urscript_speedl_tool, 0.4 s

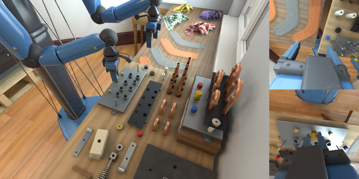R -120 556 577, 0 100 0, 11 0 99, 27. L 86 486 797, 0 100 0, -42 0 -91, 94. Base. Camera 628, -3 75 66, 100 3 0

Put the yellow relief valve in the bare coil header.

speedl(in_tool([0.000, 0.000, 0.023, 0.00, 0.00, 0.00]), a=5) # right
rq_move(255) # right
speedl(in_tool([0.000, 0.000, 0.000, 0.00, 0.00, 0.00]), a=5) # left
rq_move(0) # left
set_base([0.000, 0.000, 0.000])
